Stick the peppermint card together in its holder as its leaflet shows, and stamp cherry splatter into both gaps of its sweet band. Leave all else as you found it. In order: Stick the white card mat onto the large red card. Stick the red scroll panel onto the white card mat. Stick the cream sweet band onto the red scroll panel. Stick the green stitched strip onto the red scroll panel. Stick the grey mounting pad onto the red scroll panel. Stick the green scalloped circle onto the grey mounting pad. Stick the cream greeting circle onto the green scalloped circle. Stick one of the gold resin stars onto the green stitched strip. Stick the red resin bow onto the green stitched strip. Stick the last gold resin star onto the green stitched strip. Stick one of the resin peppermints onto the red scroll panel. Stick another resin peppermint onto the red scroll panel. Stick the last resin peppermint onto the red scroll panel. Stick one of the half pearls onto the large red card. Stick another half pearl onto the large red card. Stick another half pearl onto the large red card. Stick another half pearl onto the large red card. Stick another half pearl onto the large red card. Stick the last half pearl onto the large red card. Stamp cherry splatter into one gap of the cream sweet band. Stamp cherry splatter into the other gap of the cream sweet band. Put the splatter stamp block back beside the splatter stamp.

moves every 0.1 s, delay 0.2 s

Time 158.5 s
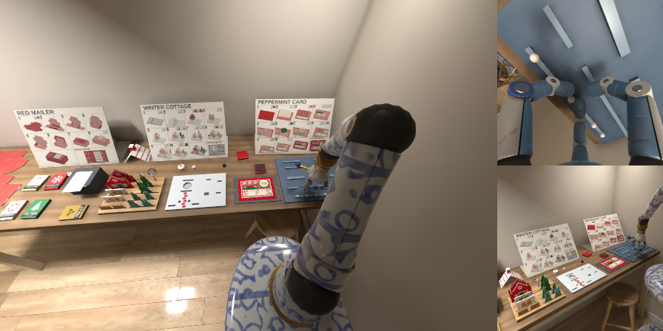C549 R575670361499600504584499554018t500483633i515508633m486508633e555547307 E495549

R551501493
R549502494500499499500
R544503494
R533505495
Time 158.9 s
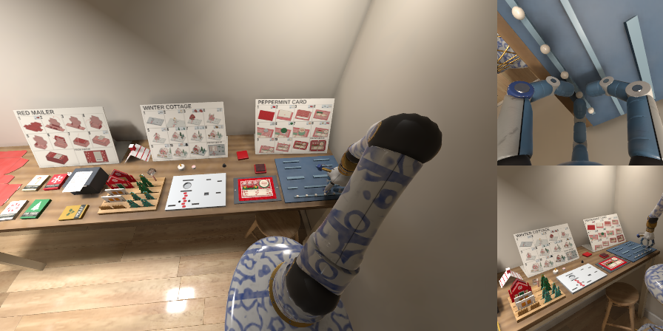C549 R597670358499600505583498556018t500483633i515508633m486508633e567550305 E495549

R523505497
R511503499
hold
R500500500
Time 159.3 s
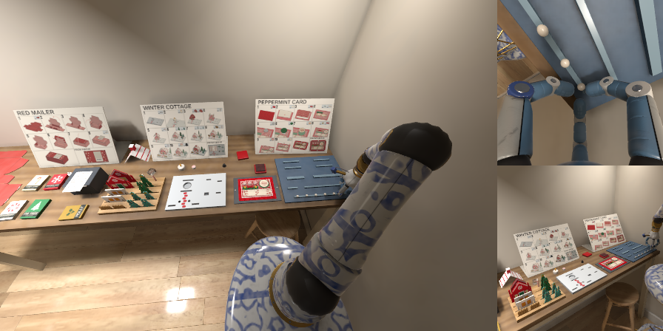C549 R610672356499600505582498557018t500483633i515508633m486508633e575554305 E495549

hold
hold
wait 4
R500504500
R500508501
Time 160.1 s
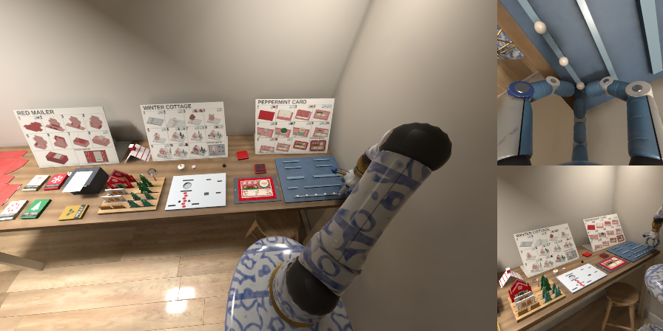C549 R611672356499600505582498557018t500483633i515508633m486508633e575555305 E495549

R500509501
R500508500t500504500i497499500m503499500e506504500
R500505499t500506500i495497500m505498500e505503499
R500503500
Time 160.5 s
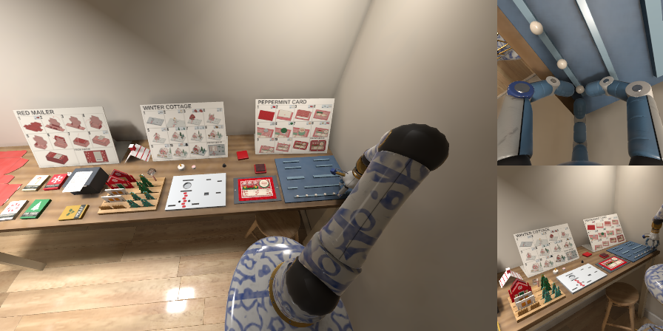C549 R611675357499600505582498557018t500483633i515508633m486508633e576556306 E495549

Rt500505500i495497500m505497500
Rt500505500i495497500m504497500
Rt500503499i500500499m500500499
Rt500502498i496498497m503498497
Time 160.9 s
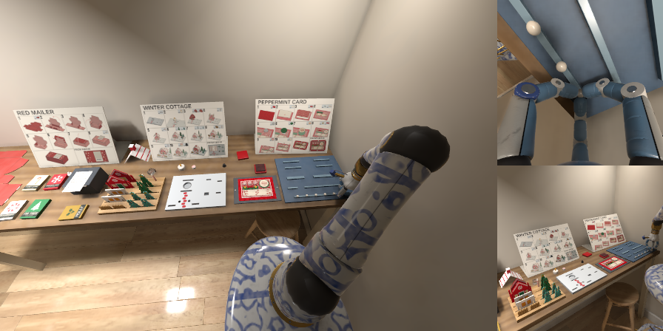C549 R611676357499600505582498557007t500489633i510506633m490506633e577557306 E495549

Rt500503496i494497495m506497495
Rt500502498i496498497m504497497
hold
hold
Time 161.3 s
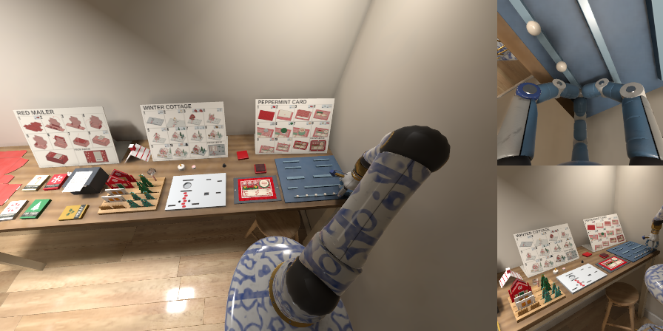C549 R611676357499600505582498557006t500490633i510505633m490506633e577557306 E495549

R499495500
R497490500
R490487502
R481485506500501501500
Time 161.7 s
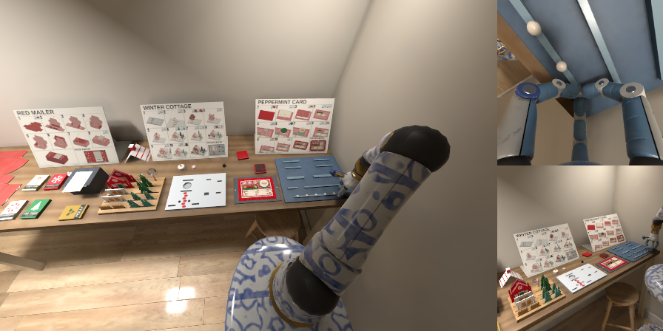C549 R610676357499600505582498557006t500490633i510505633m490506633e577556306 E495549

R468488510500504501500
R457493513499508500500
R451497514499511500500
R450499515499512501500i495498497m505498497
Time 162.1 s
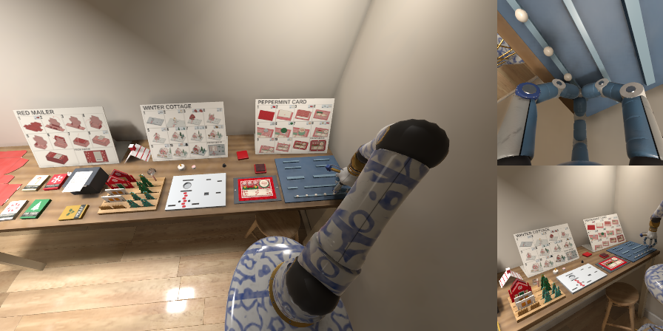C549 R602670359499600505584498554006t500490633i510505633m490506633e571552305 E495549

R450500514499513501500t500503498m506498497
R450500514499513501500i495497496m506498496
R451499515499513501500
R451500515499513501500i494497496
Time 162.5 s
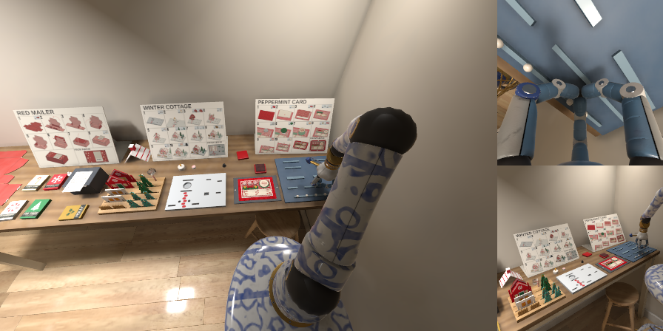C549 R580669365500600504592499538006t500490633i509505633m490506633e558549310 E495549

R450500515499513501500
R450500514499513501500
R450501514499513500500
R450503514499513500500
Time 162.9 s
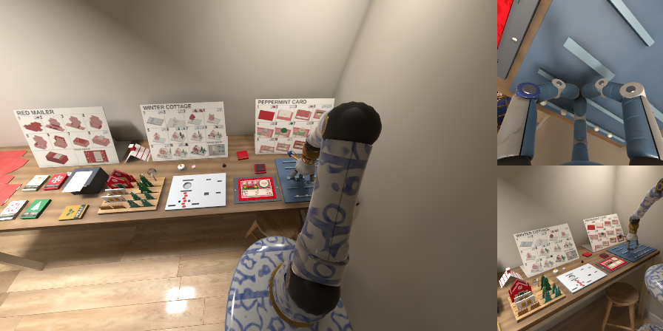C549 R558669371500600502598500519006t500490633i510505633m490506633e545549314 E495549

R454507514500513501500e478509510
R459511512500513501500e481511511
R470512509499511501500
R481511505499509501500
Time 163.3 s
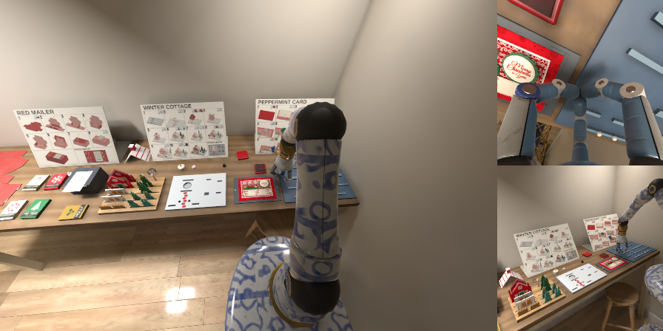C549 R537671377500600501600500499006t500490633i510505633m490506633e534552318 E495549

R492507502500506500500i495498497m505498497
R498502501501502500500t500502498
hold
hold
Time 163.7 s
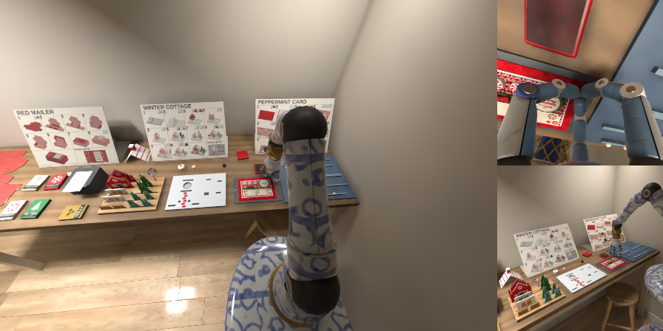C549 R528675380500600499599500485006t500490633i510505633m490506633e528556322 E495549

hold
hold
R500503500
R499505501
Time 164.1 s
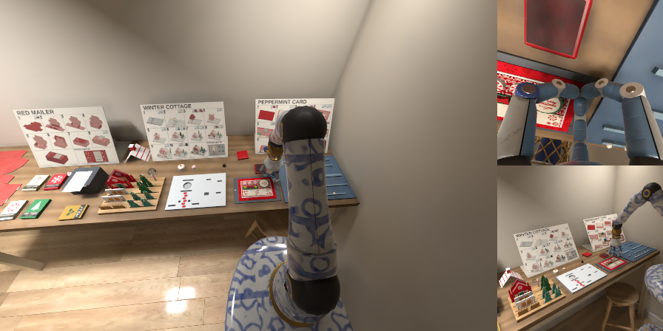C549 R528675380499600500599501485006t500489633i510505633m490506633e528556322 E495549

R499505501
R500504501
R500503500
R500502500t500501499i496499498m503499498
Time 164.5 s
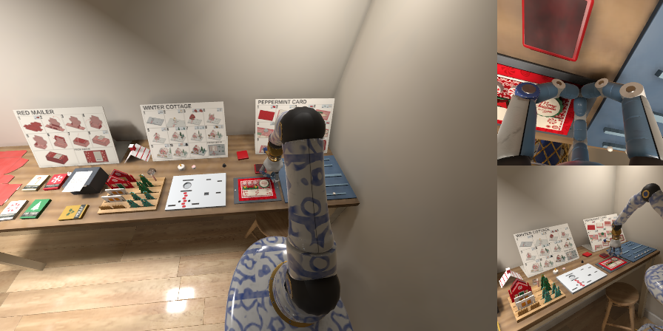C549 R528677380499600500599501485006t500489633i510505633m490506633e528557323 E495549

Ri499500499m501500499
Rt500499500i501500500m499500500
R500500500t500498500i501501500m499501500
Rt500497500i502501500m498501500
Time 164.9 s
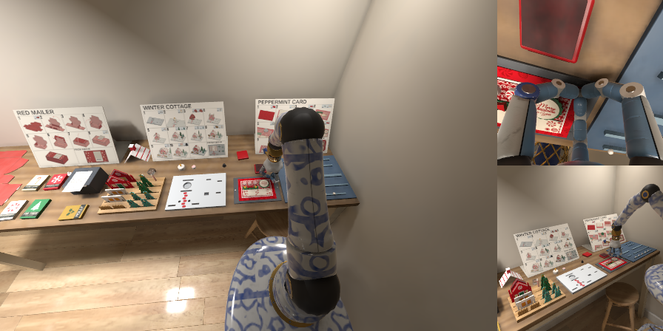C549 R528678381499600500599501485006t500489633i510505633m490506633e528558323 E495549

Rt500496500i503502500m497502500
Rm498501500
Rt500499500
hold
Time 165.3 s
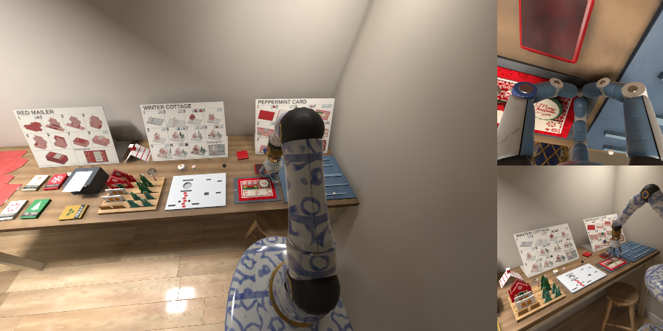C549 R528678381499600500599501485011t500486633i511506633m488507633e528558323 E495549

R500497500
R500494500
R500495500
hold
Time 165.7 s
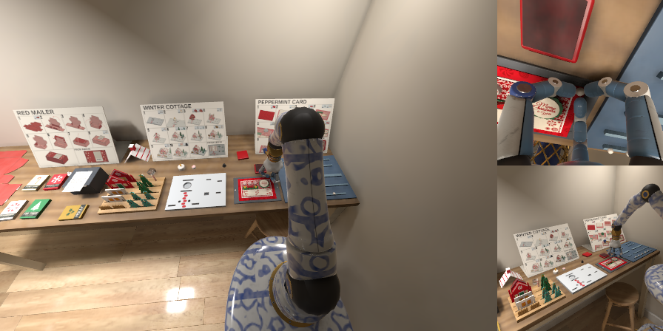C549 R528678381499600500599501485014t500485633i513507633m487508633e528557323 E495549

hold
R500498500
R500497500t500503500i497498499m502498500
Rt500505500i495497499m504497500
R499500500t500505500m504497500
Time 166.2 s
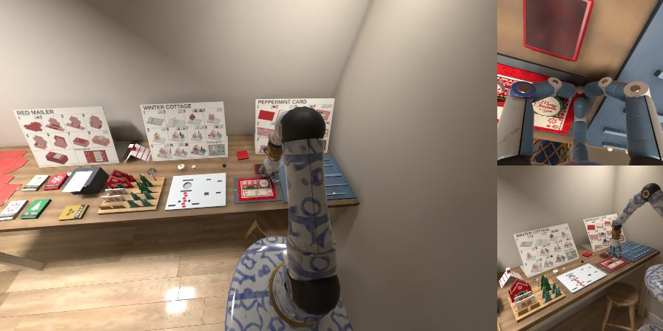C549 R528676381499600500599501485014t500485633i513507633m487508633e528557323 E495549

R499503500t500505500i496498500m505498500
R499505500t500505500i496498500m505498500
R500505500t500505500i496498500m505498500
R500504500t500502498i497499498m503498498
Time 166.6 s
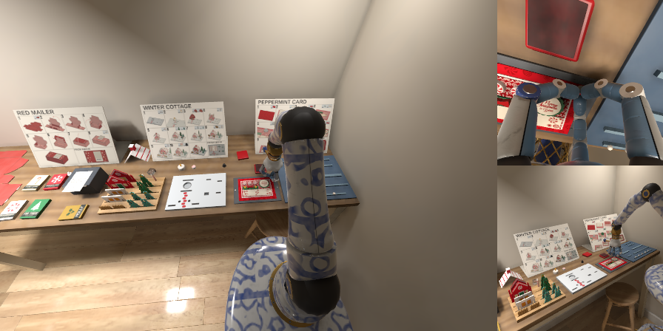C549 R527677381499600500599501485003t500491633i508505632m491505633e528557323 E495549

Rt500502498i496498498m504497498
Rt500509493i488493490m513493490
Rt500516488i480489482m520488482
Rt500519484i476487476m524486476
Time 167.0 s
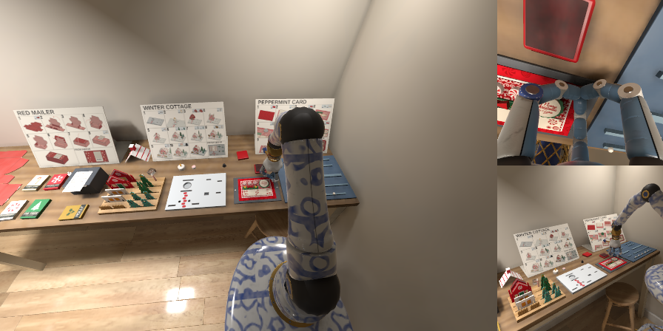C549 R527677381499600500599501485000t500493633i507504632m493504632e527557323 E495549

Rt500518485
R501498500t500517486i478488478
R501492500m522487478
R504485499500496500500t500510491i484491485m515490485
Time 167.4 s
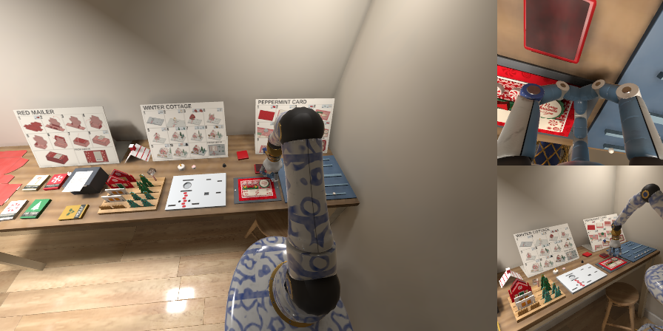C549 R527678381499600500599501485000t500495631i506503631m495504631e527557323 E495549

R511481496501492500500t500498497i497499495m502498495
R526485491501489499500t500489501i507505500m492504500
R540490486500487499500i509506502m490505502
R548495483500487500500t500493502m492505503
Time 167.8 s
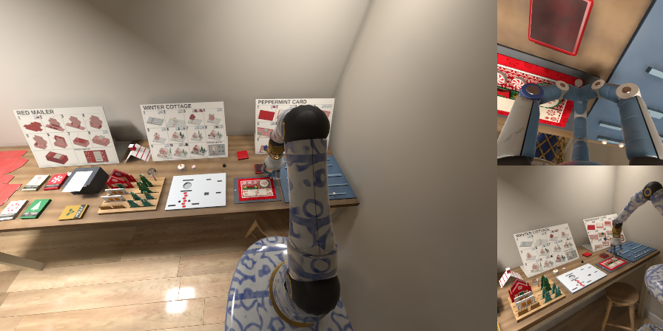C549 R530672380499600501600501491000t500493631i506502631m495503631e529554320 E495549

R551498482501487500500
R552500482501487499500
R551500482501487499500
R551500481500487499500
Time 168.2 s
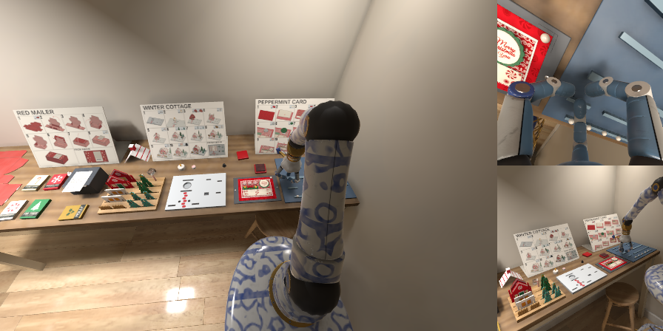C549 R549669373500600502599500511017t500484633i514508633m486508633e540549315 E495549

R552499481500487499500
R551500482501487500500
R551501482501487500500
R550502483500487499500e531504489
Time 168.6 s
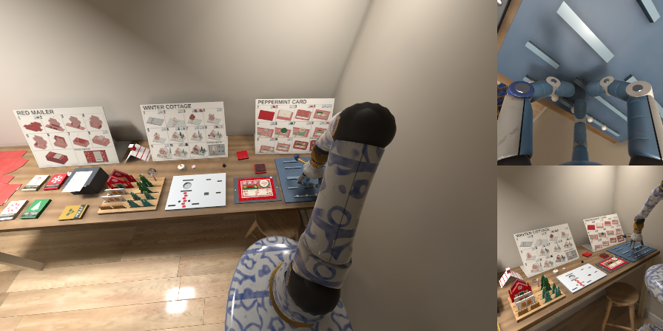C549 R572669365500600503595499530018t500483633i515508633m485509633e552548310 E495549

R545503484500487499500
R535505487501488499500
R523505491501491499500
R512503496500495500500
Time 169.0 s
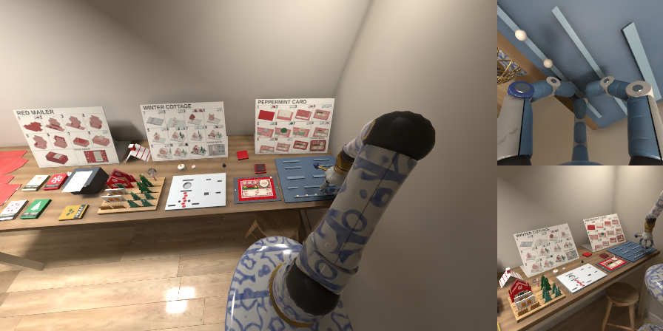C549 R593670358499600504587499549018t500483633i515508633m485509633e566549305 E495549

hold
hold
hold
R500504500
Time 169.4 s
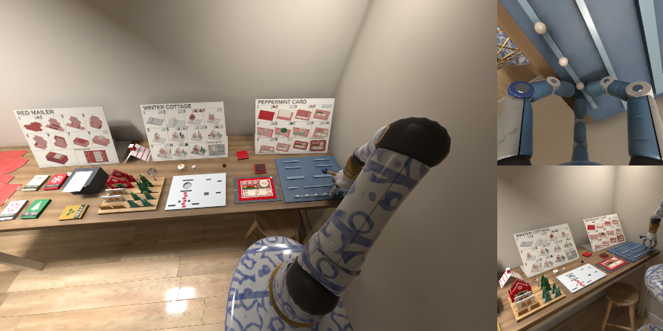C549 R599672356499600505582498557018t500483633i515508633m485509633e570551304 E495549

R500509500
R500510500
R500508500t500503500i497499500m502498500
R500505500t500505500i495498500m504497500
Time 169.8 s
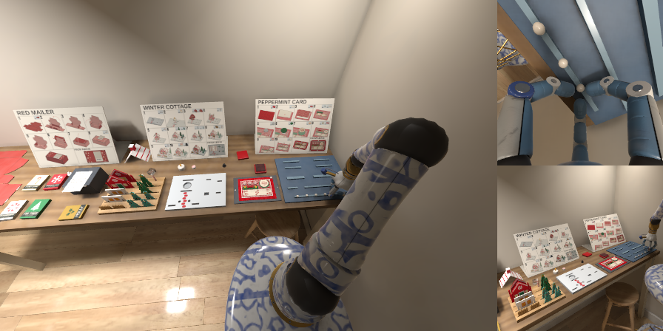C549 R599674356499600505582498557018t500483633i515508633m485509633e571552305 E495549

R500502500t500505500i495497500m505497500
Rt500505500i495497500m505498500
Rt500504500i495497500m505498500
R500500500t500505500i499499499m500500499
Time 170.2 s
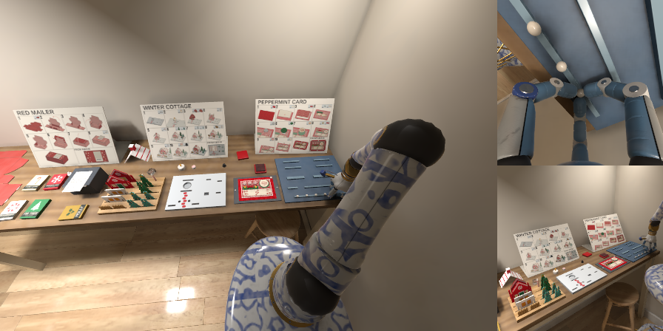C549 R600676356499600505583498556010t500488633i511507633m489506633e572553306 E495549

Rt500501499i497499498m503499498
Rt500503497i494497495m505497496
Ri494496495m506496496
hold
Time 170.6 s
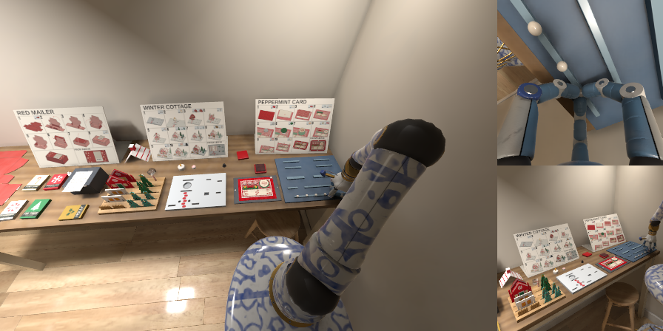C549 R600676356499600505583498556006t500491633i510506634m490506633e572553306 E495549

Rm506497496
Ri494497496
R499495500
R497490499
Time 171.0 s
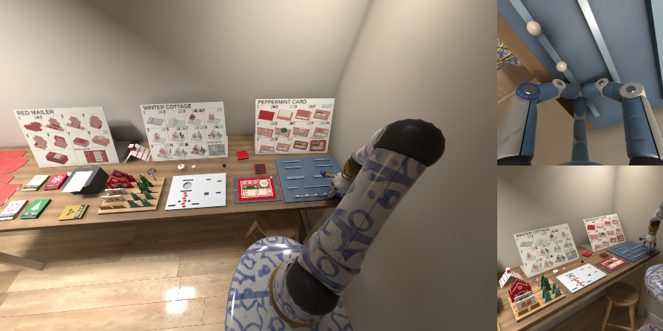C549 R600676356499600505583498556006t500490633i510505633m490506633e572553306 E495549

R487486499500502500500
R475485499499504500500
R460489499499505500500
R450494498499506500500
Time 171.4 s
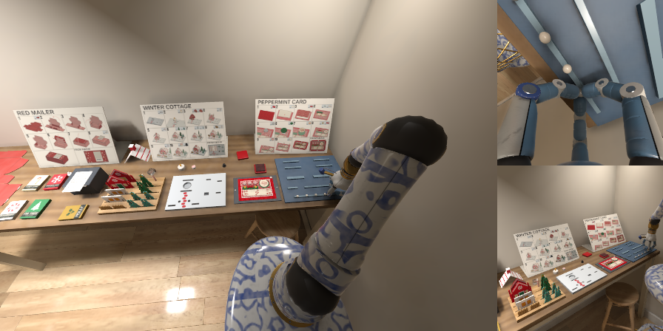C549 R595672355499600505584498555006t500490633i510505633m490506633e569551304 E495549

R445497498499506500500
R445499498499506501500
R445500498498506501500
R444500498498506501500
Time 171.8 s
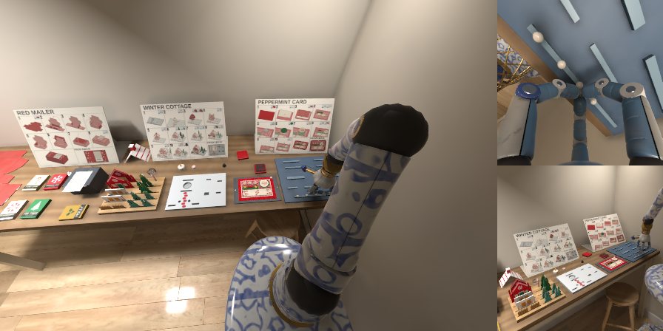C549 R574669354500600504588498547006t500490633i510505633m490506633e556545304 E495549

R444500498499506501500
R446502497499506501500
R448506498499506500500
R452510498498505500500
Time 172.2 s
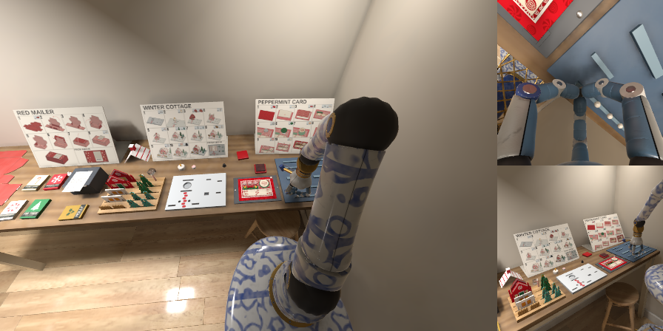C549 R550669353500600502592499539006t500490633i510505633m490506633e544542304 E495549

R464512498499505501500
R478512499499504501500
R489508500
R496503500500501501500
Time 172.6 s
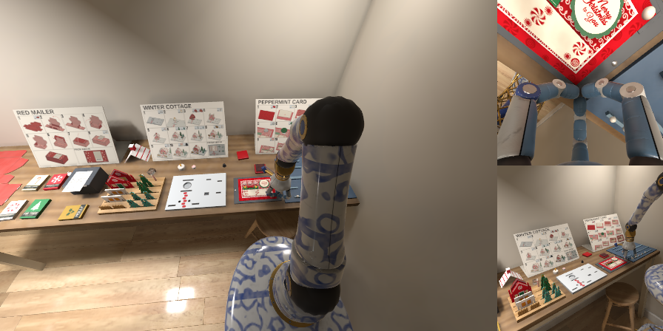C549 R532674352500600500595500531006t500490633i510505633m490506633e533543307 E495549

hold
R501499500
hold
hold
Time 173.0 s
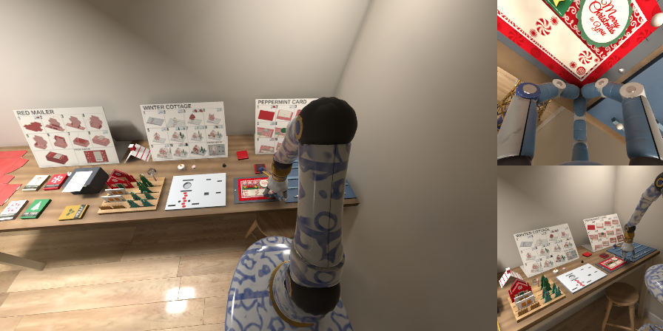C549 R530675352499600500596501530006t500490633i510505633m490506633e532544308 E495549

R501503500
R501505500
R500505500
R500504500
R500503500
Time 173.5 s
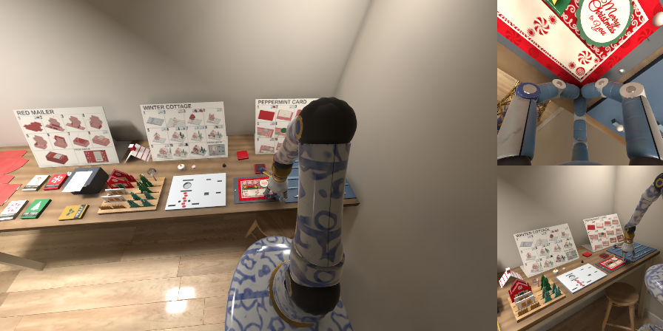C549 R530676352499600499595501530006t500490633i510505633m490506633e532545309 E495549

R500502500i495498497m504498498
R500501500t500501499i498499499m502499499
Rt500499500i501500500m499500500
Rt500498500i501501500m499501500
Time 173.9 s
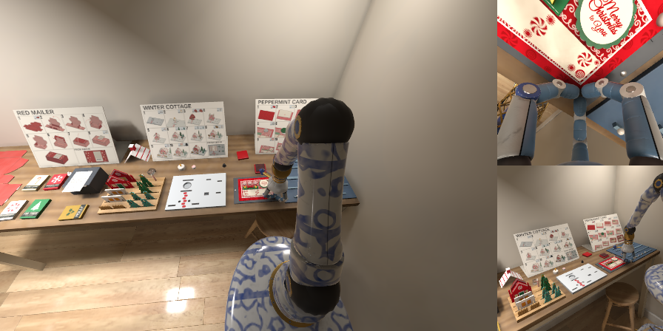C549 R530678352499600500595501530006t500490633i510505633m490506633e532546310 E495549

Rt500497500i502501500m498501500
Rt500496500i504502500m497502500
Ri503502500
hold
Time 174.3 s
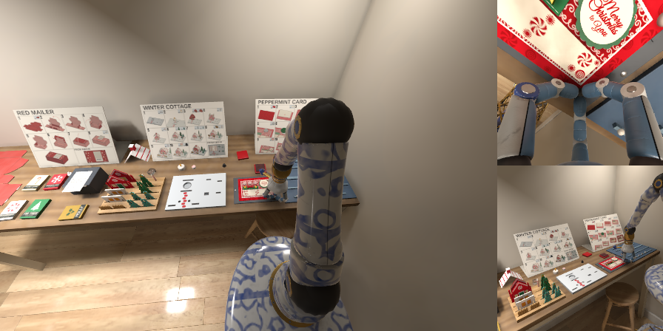C549 R530678352499600500595501530009t500488633i511506633m489506633e532546310 E495549

Ri500500499m500500499
R500497500
R500495500e503497496
R500496500e503498497
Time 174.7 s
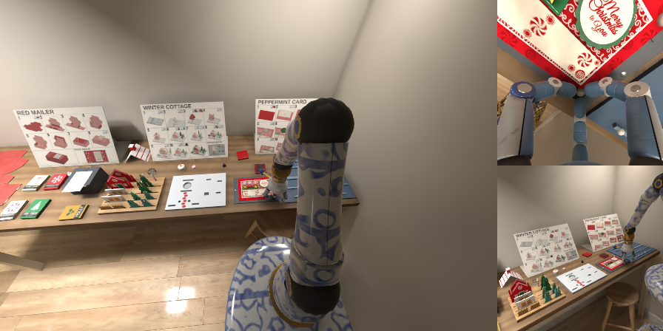C549 R530678352499600500595501530014t500485633i513507633m487507633e532546310 E495549

Re501499499
hold
hold
R500498500
R500497500t500503500i498499500m502499500
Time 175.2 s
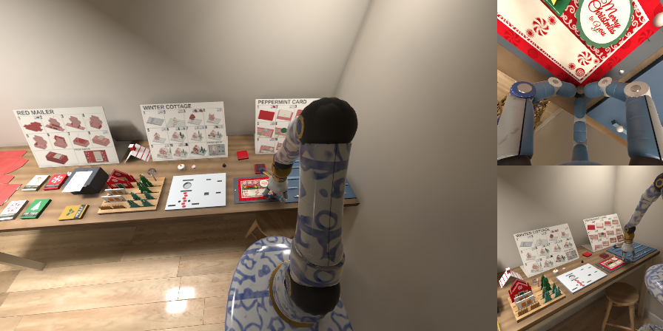C549 R530677352499600500595501530014t500485633i513507633m487507632e533545309 E495549

Rt500505500i496498500m504498500
R499500500t500505500i496498500
R499503500t500505500i496498500m504498500
R500505500t500505500i496498500m504498500
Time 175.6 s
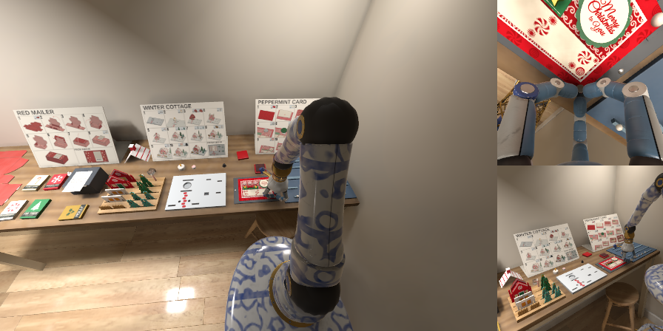C549 R530676352499600500595501530008t500489633i511506633m489506632e533545309 E495549

R500505500t500505500i496498500m504498500
R500504500i495497500m504497500
Rt500501499i498498499m502498500
Rt500508494i490494492m510494493
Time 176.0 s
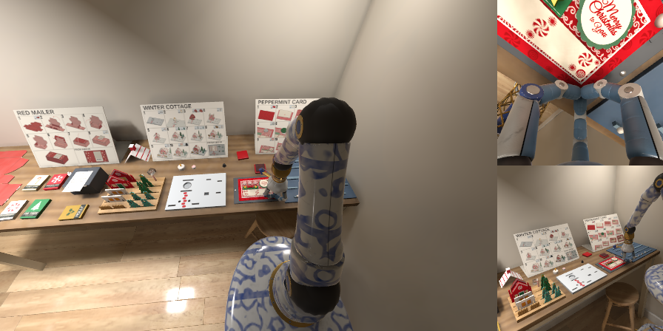C549 R530677352499600500595501530001t500493633i508505633m492505633e533545310 E495549

Rt500515488i481489482m518490483
Rt500520484i476486475m523487476
Rt500518485i478487477
Rm521487478
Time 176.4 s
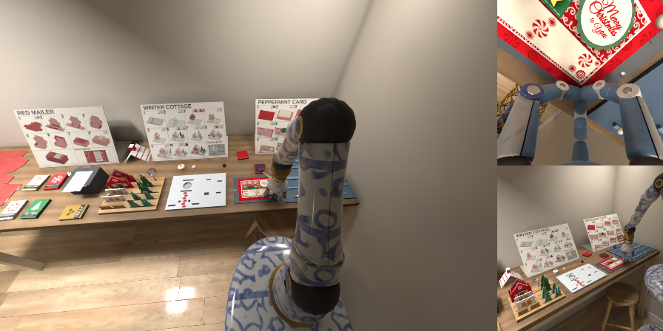C549 R530677352499600500595501530000t500495631i506504631m494504631e533545310 E495549

R501498500
R501492500t500517486i479487478
R504485500500498500500t500511491i485491485m515491486
R510482500501496499500t500498498i498498496m502498496
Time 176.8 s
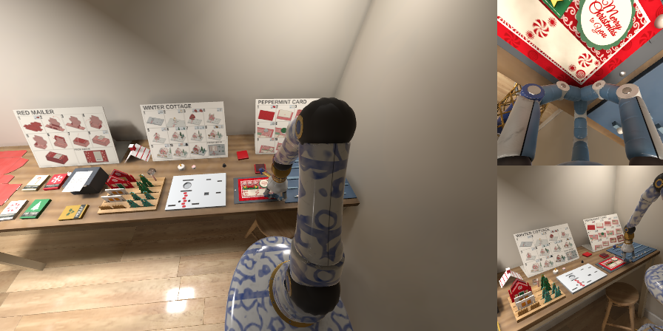C549 R530677352499600499595501530000t500495631i505504631m494504631e533545310 E495549

R524486500501495499500t500489502i508504501m492504501
R538491501501494500500t500489502i509505502m491505502
R547495502501494500500t500492501
R550497502501494500500t500497500i504502501
